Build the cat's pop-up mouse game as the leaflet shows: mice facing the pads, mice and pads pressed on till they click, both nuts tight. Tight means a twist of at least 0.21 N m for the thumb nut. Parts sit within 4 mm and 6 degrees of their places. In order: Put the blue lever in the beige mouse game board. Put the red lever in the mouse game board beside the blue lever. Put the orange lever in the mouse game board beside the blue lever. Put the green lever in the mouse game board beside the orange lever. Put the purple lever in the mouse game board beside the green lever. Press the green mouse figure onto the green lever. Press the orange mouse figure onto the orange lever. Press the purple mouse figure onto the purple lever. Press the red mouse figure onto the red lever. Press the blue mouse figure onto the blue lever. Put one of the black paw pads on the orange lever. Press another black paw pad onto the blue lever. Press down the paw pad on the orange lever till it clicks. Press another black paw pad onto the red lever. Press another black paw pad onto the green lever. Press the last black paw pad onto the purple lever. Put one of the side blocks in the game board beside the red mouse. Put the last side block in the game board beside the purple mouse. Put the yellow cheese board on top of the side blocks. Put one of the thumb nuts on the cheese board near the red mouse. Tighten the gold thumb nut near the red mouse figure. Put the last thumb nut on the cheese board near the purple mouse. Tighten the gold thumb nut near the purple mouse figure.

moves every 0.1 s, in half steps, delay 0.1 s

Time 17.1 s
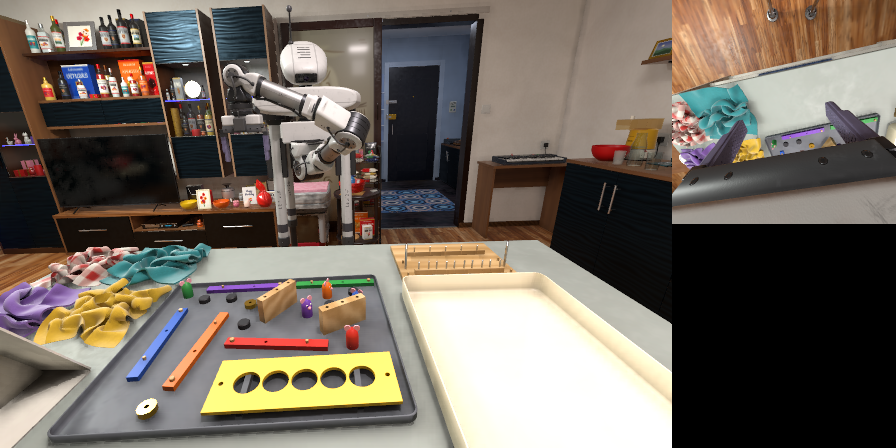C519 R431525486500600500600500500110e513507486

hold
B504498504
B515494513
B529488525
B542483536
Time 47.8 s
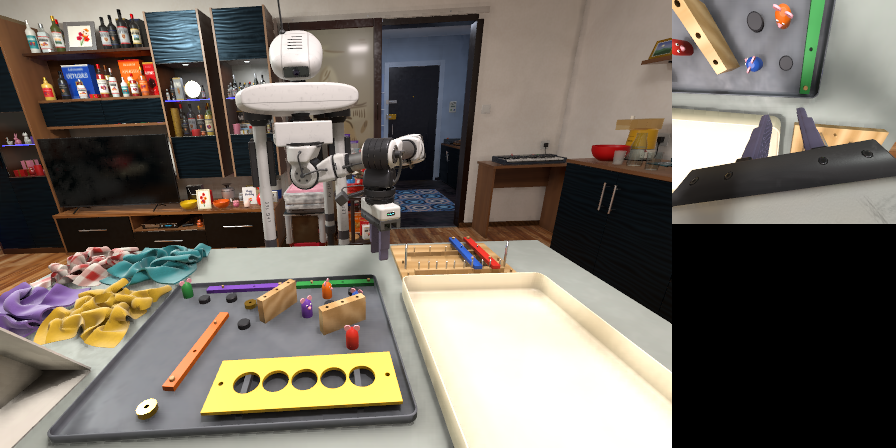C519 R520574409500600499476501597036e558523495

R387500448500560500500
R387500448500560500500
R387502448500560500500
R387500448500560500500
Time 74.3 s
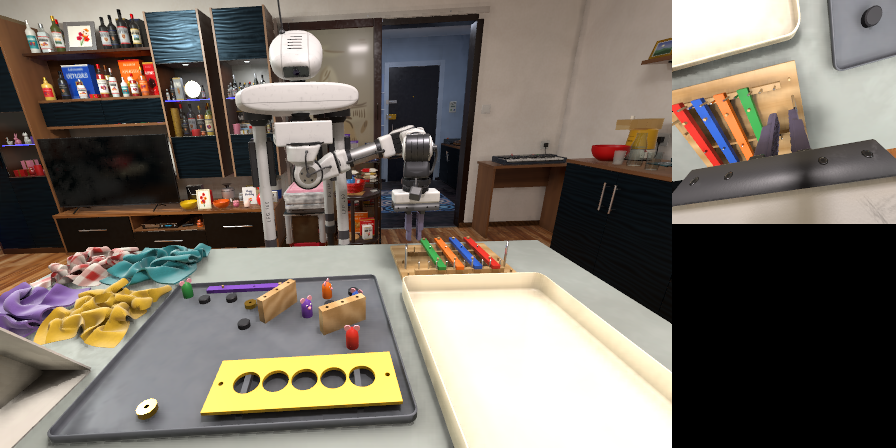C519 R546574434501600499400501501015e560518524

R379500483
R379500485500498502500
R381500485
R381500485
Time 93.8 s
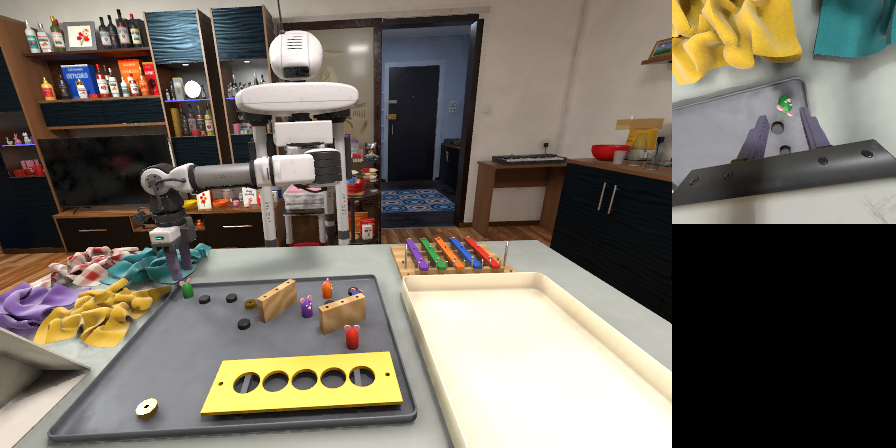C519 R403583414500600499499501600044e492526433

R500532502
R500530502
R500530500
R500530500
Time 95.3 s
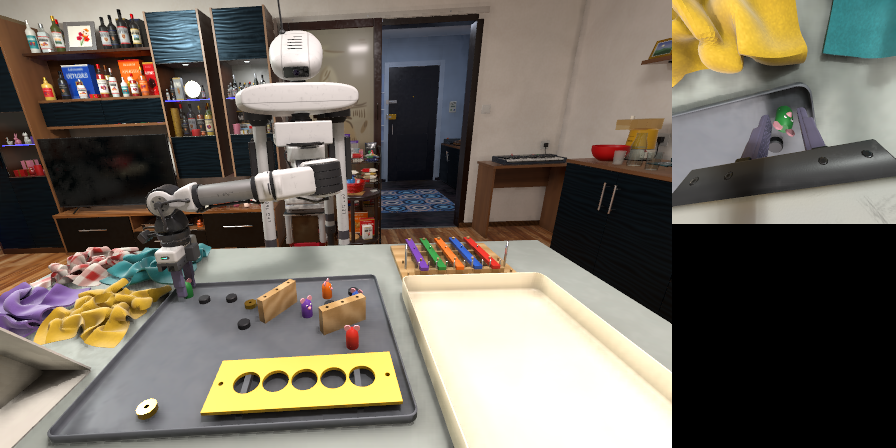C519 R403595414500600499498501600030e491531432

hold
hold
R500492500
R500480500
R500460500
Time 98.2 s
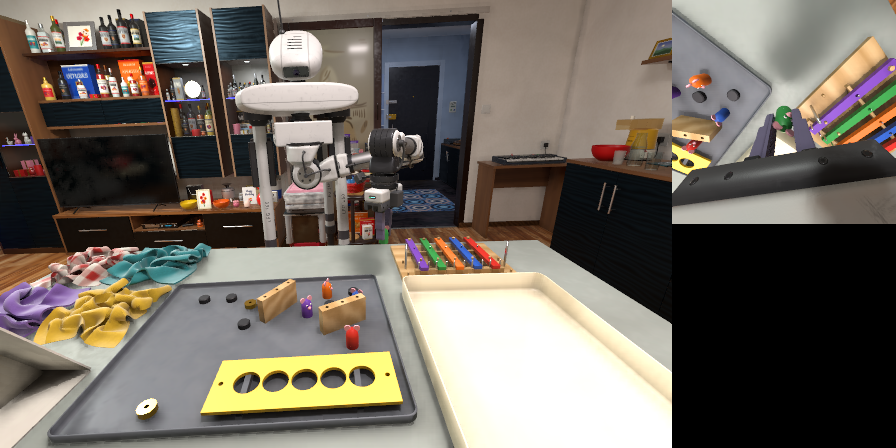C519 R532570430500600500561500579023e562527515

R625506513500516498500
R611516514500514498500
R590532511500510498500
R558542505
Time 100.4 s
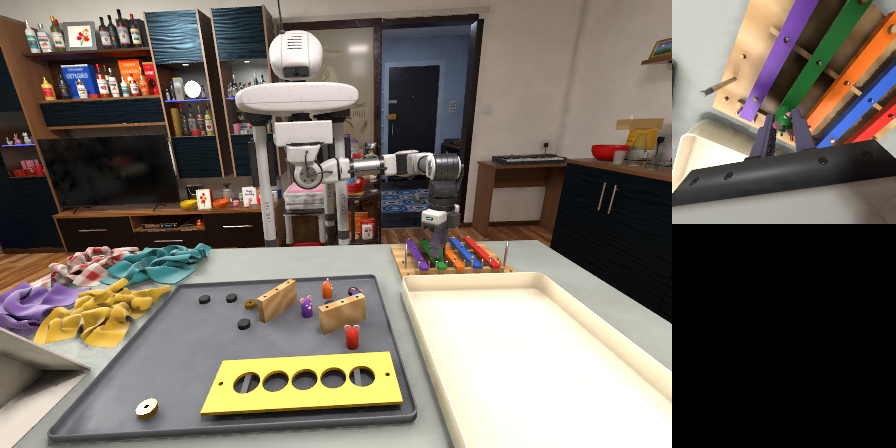C519 R566586434501600499572500569023e563538524

hold
hold
R498506500
R498502500502500500514
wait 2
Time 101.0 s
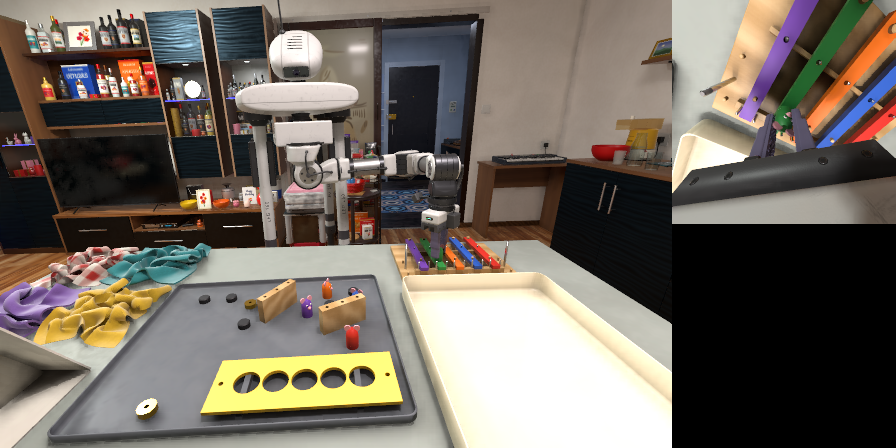C519 R566586434501600499572500569023e563538525

hold
hold
hold
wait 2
R502482500
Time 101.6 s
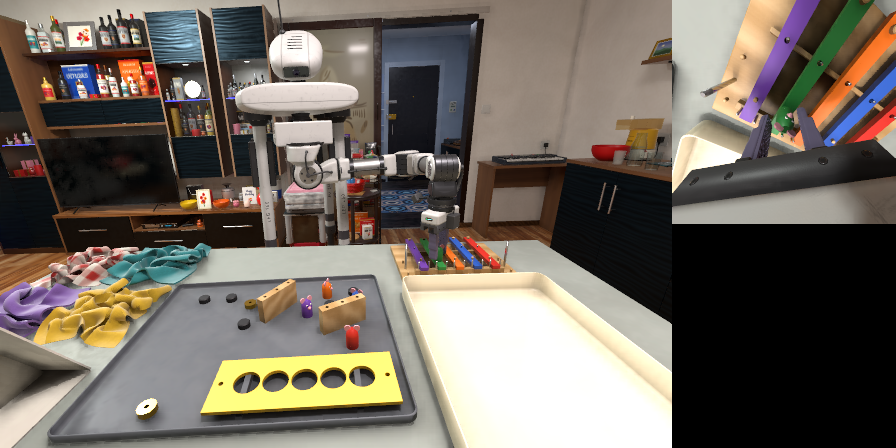C519 R566587434501600500572500569037e563538524

R500462500500500500507
R496440500
R486428495
R453440483500502500500
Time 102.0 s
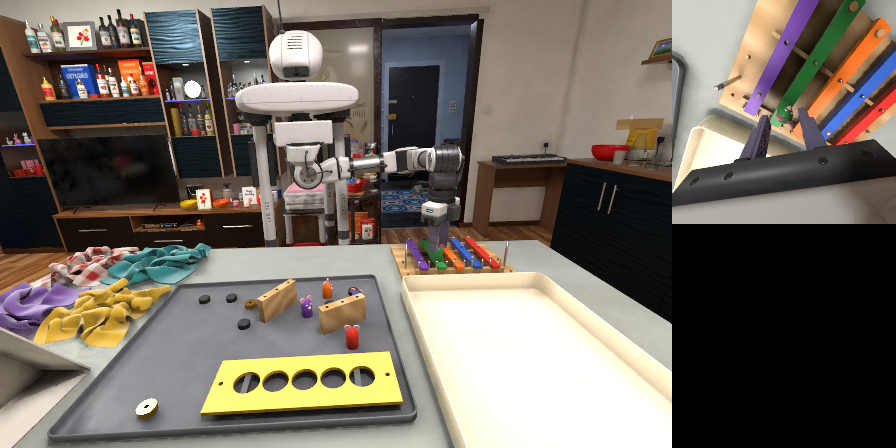C519 R566579434501600500572500569044e563534524

R417462471500504500500e494460468
R398484464500506500500e492454464
R394496464500508502500e492468456
R394500464500510502500
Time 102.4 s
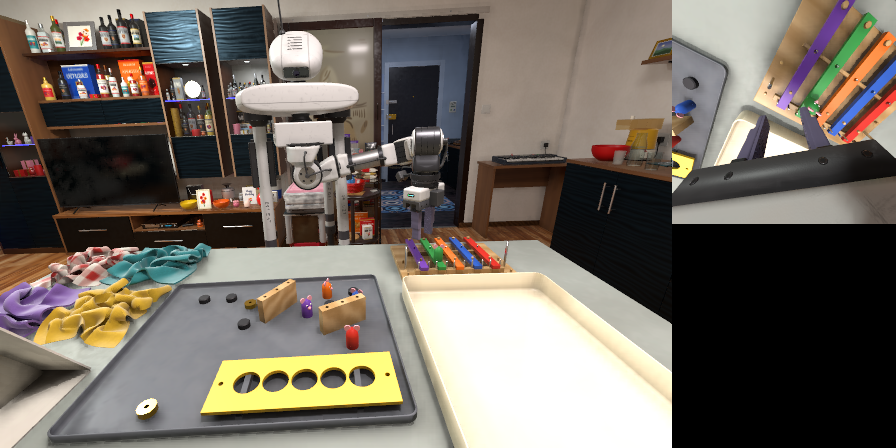C519 R550570429501600500574499567044e562525518

R394502464500512502500
R394500464500512500500
R394500464500512500500
R394500464500512502500
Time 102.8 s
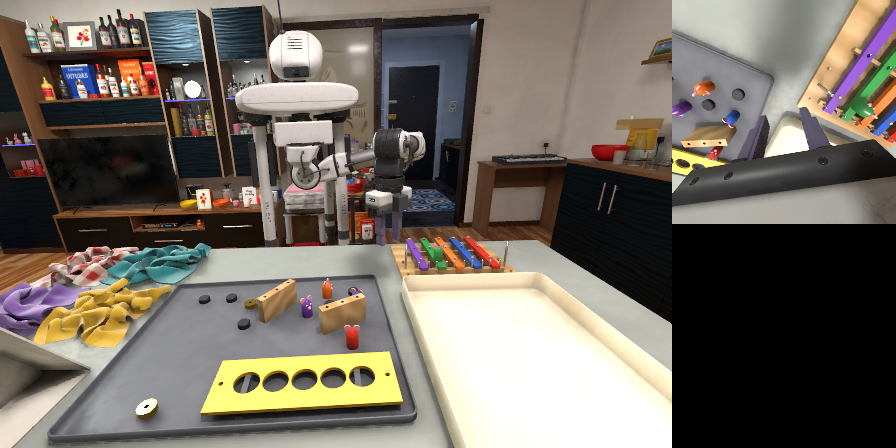C519 R527570421501600500579500561044e560522505

R394500464500512502500
R394502464500512500500
R398508466500512500500
R417526473498512502500
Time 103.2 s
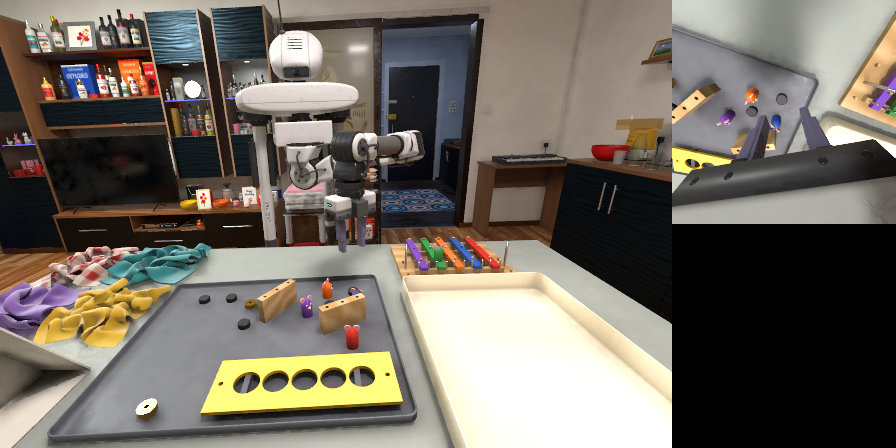C519 R504570413501600500585500553044e555520488

R441544481498510502500
R470550490500510502500
R490546497500510500500
R500534500
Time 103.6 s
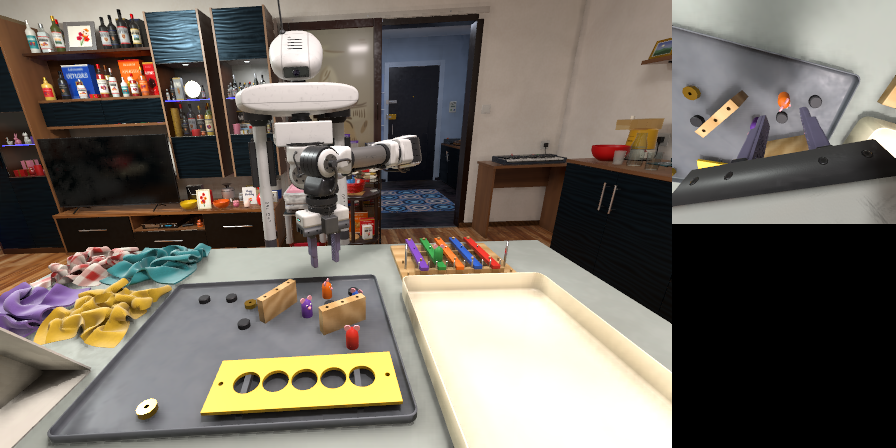C519 R491578408500600500589500546044e550524477

R500520500500504500500
R500510500
hold
hold
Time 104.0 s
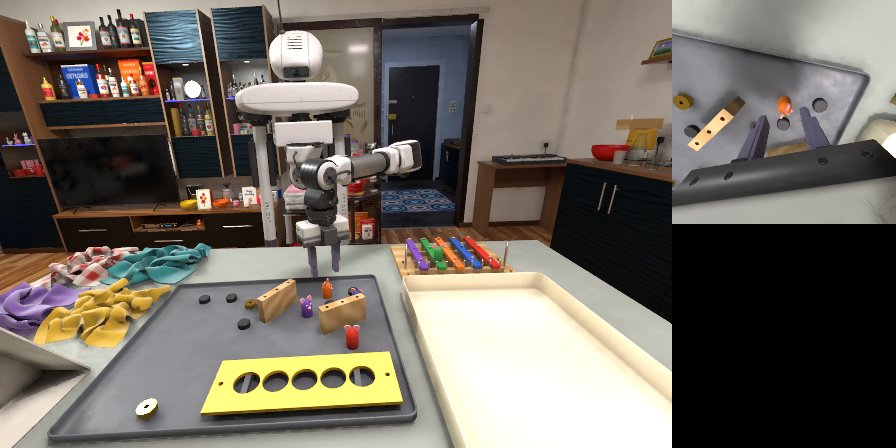C519 R491583408500600500590500543044e551526477

hold
hold
R502512498500502500500
R502524498500504500500
R502530498
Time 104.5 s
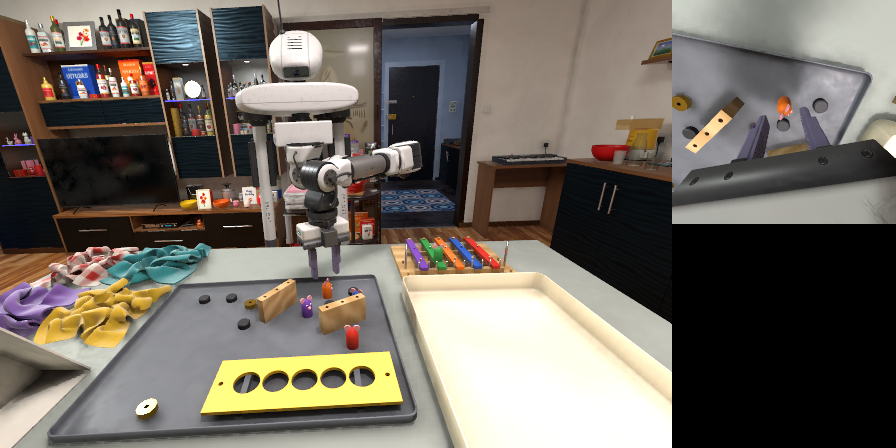C519 R491585408500600500591500542044e551527477

R500532500
R500532500
R500530500
R500524500
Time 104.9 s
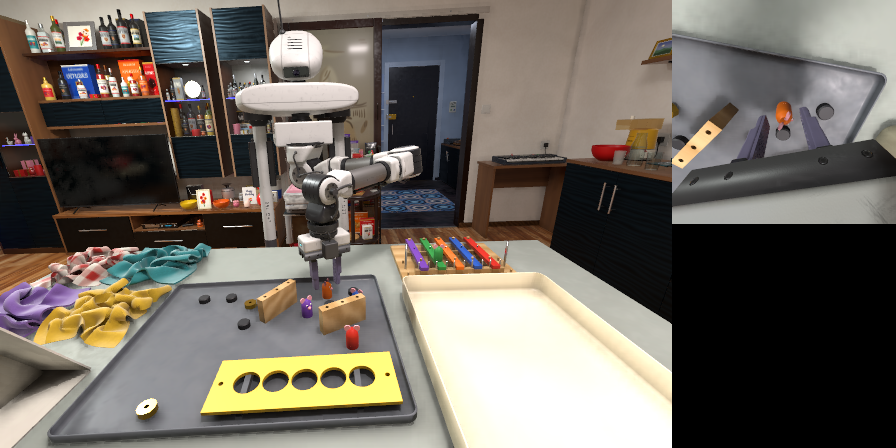C519 R491592408500600500591500542044e551530476

R500518500
R500510500
R500504500
hold
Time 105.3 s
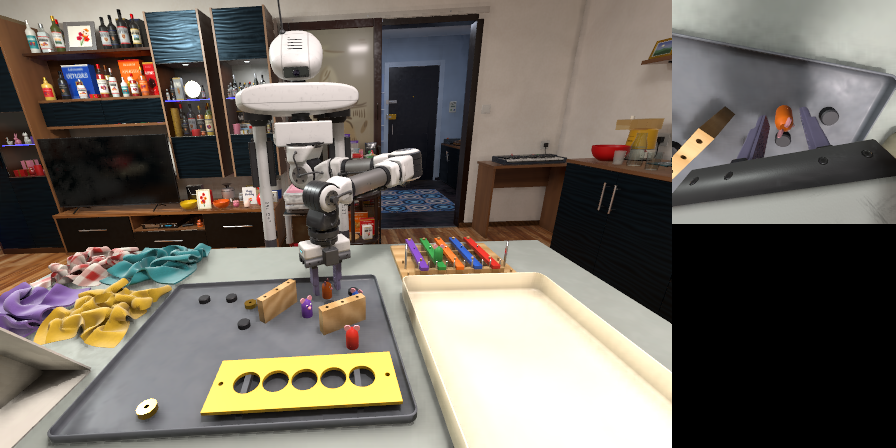C519 R491595408500600500591500542044e551532476

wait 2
R500500500500500500460
R500500500500502500460
R500500500500502500460
R500500500500500500500
hold
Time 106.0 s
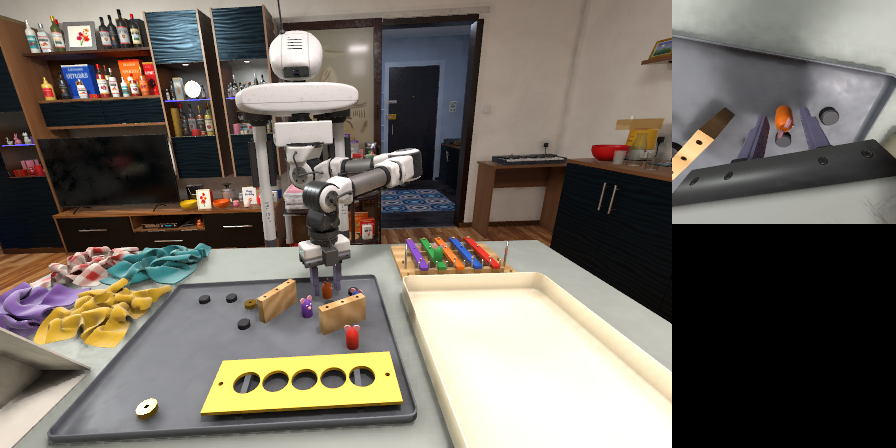C519 R491595408500600500591500541044e551532476

hold
R500500500500500500466
hold
R500492500
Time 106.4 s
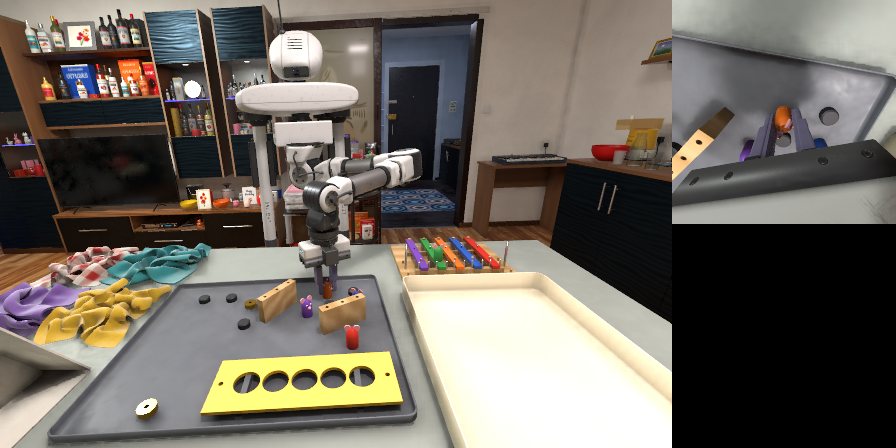C519 R491595408500600500591500541023e551532476

R500480500
R500460500
R500438500
R508418500500492500500
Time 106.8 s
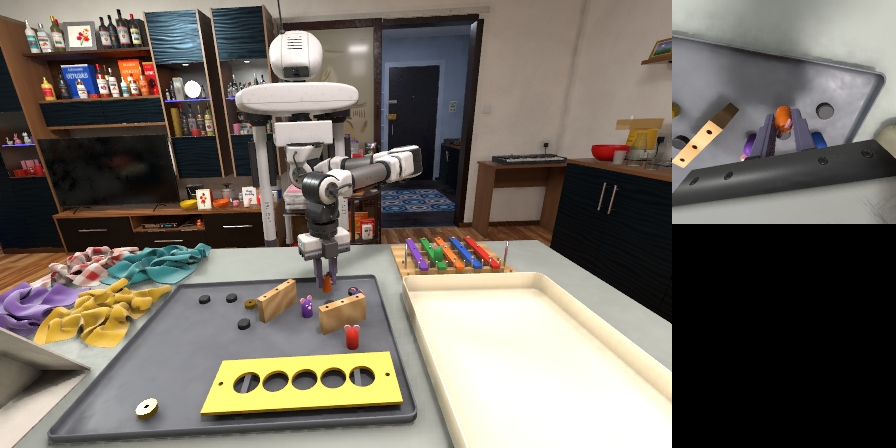C519 R491589408500600499591500541023e551530476

R520402505500480500500
R549416513500462500500
R587452525500446500500
R612484532502434500500
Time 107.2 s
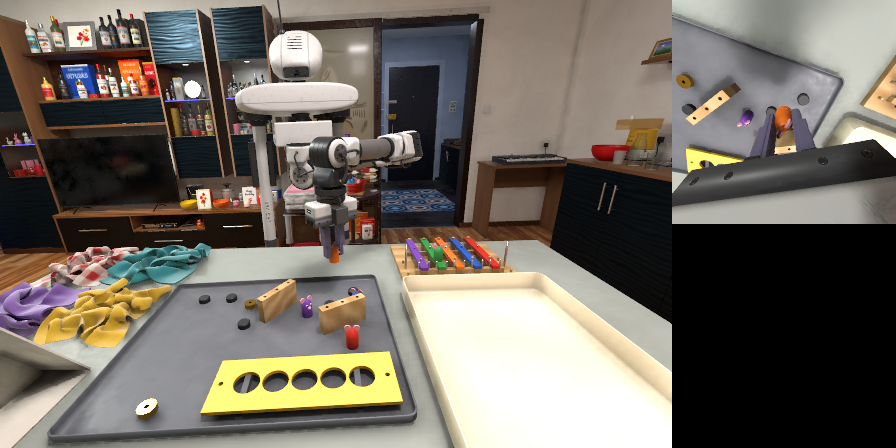C519 R499571410500600499581500559023e552520481

R618496535502424500500
R618500535500420500500
R618502537500420500500
R618502537500418500500
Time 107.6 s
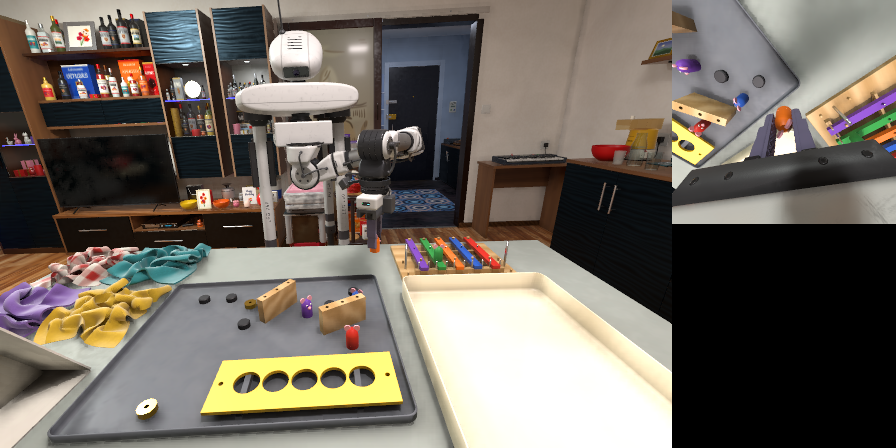C519 R524570418500600499537501593023e558518500

R618500535500418498500
R618500535502420498500
R620500535502420500500
R620502535500424500500
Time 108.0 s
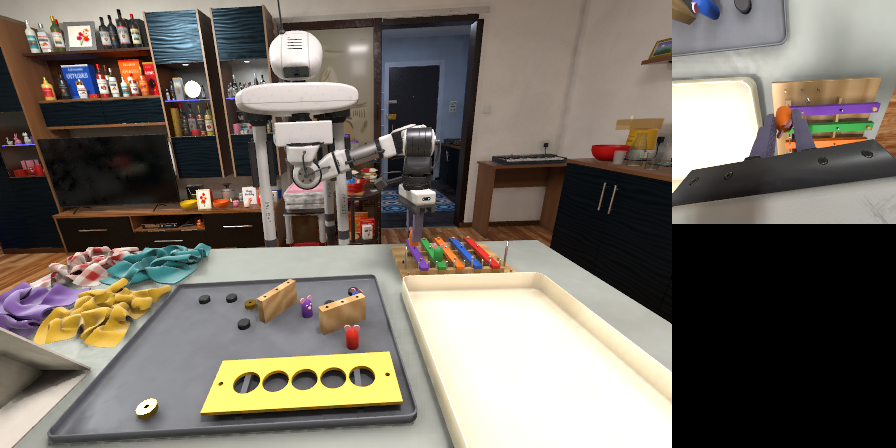C519 R550570426500600500476500597023e560517514

R618504535500432498500
R604514532500446498500
R579532524500462498500
R549542513500478498500
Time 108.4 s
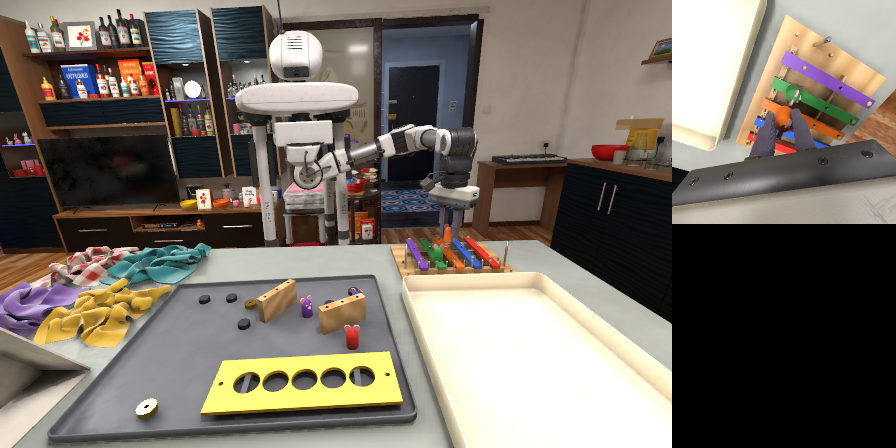C519 R574572433500600500435500576023e560517522

R522544505
R504538500
R498526500500500500500
R498512500
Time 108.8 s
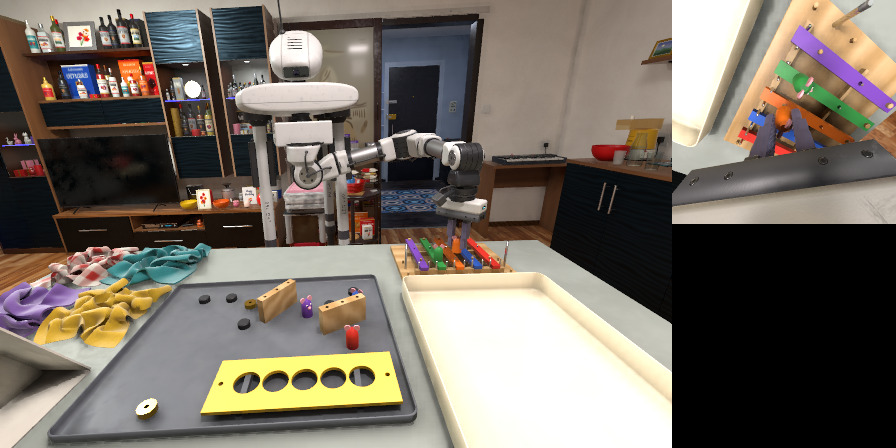C519 R578581434500600500430500572023e561521523

hold
hold
R500500500
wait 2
R498506498500496500500
R496512498500494500500
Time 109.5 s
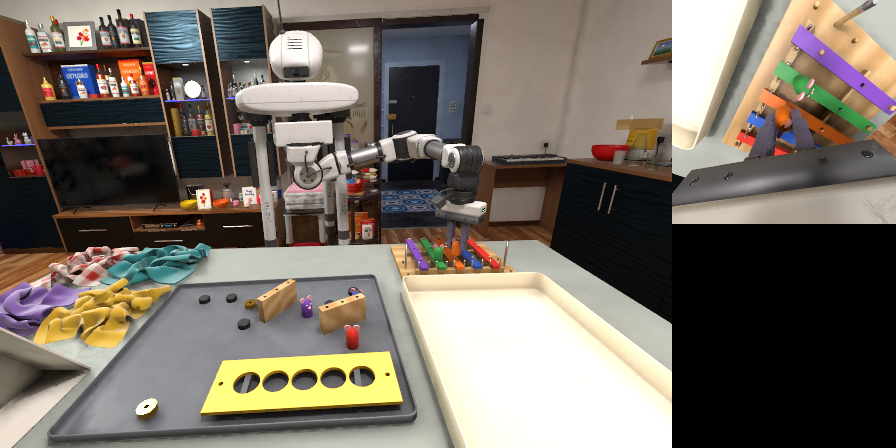C519 R578582434500600500430500571023e561522523

R498514498
R500512498
R500512498
R500512500
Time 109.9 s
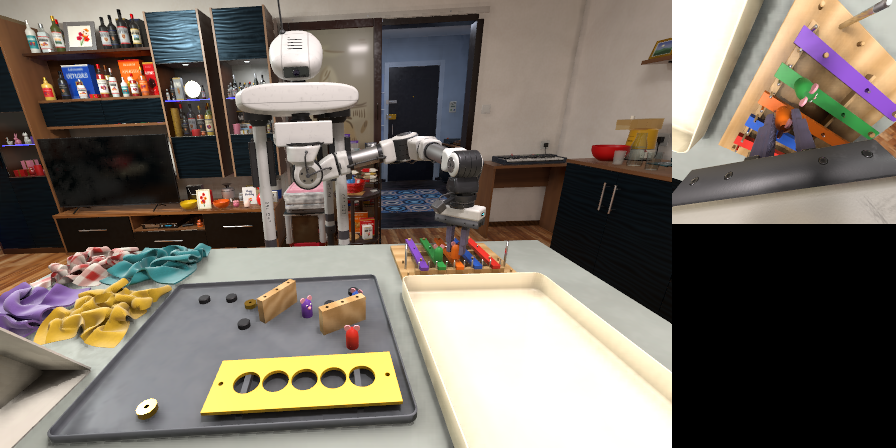C519 R578585433500600500428500570023e562523523

R500512500
R500512500
hold
R500510500500500500500
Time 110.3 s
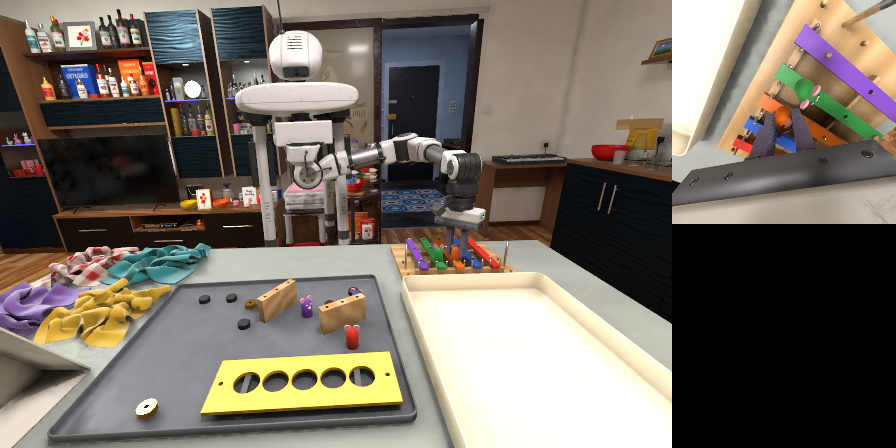C519 R578586433500600499428501570023e562524523

hold
hold
R500506500
R500504500500500500514
R500502500
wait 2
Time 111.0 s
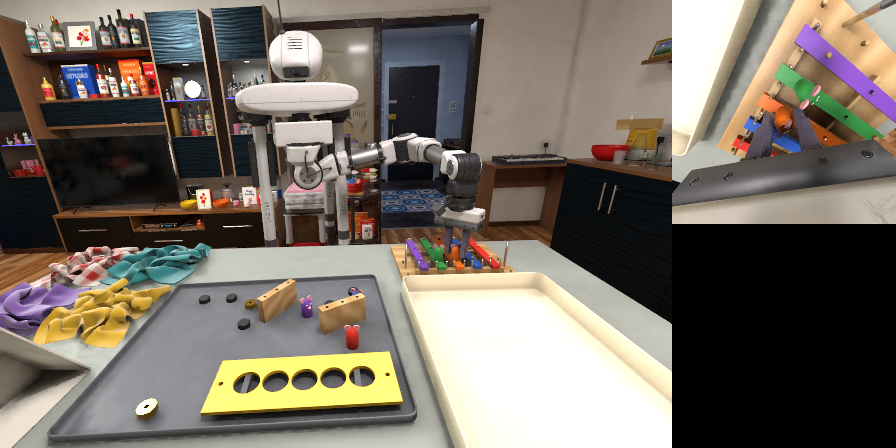C519 R578586433500600499428501570036e562524523

hold
hold
R500482500
R498462500500500500508
R496440498
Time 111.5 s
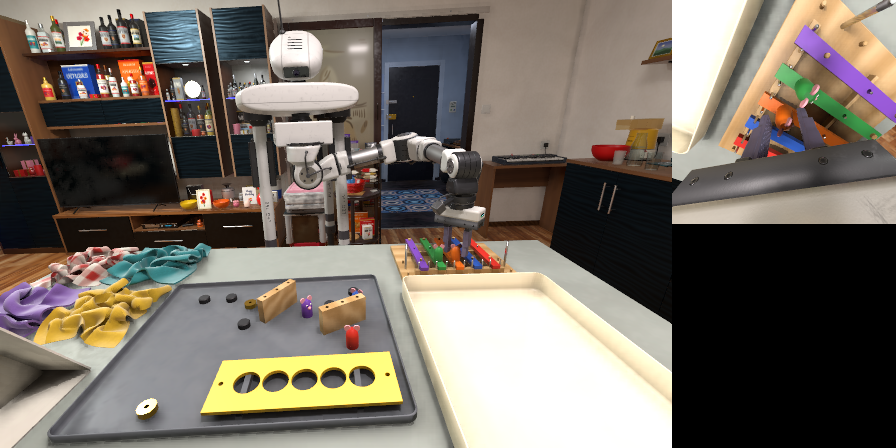C519 R578584433500600499428501570037e562523523

R486428493
R453440479500504500500
R418466463500508500500
R398486454502514500500
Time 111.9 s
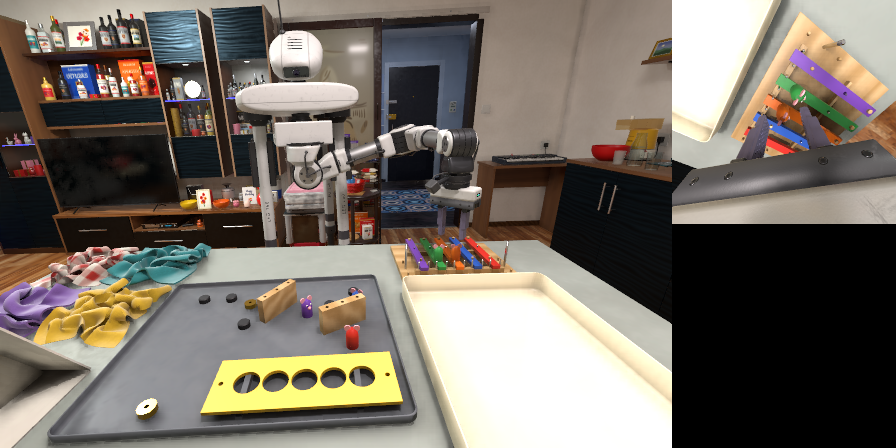C519 R570571430501600499430501571045e560517522

R396496454502520500500
R394498454500524502500e493488450
R394500452500526502500
R396500452500528500500
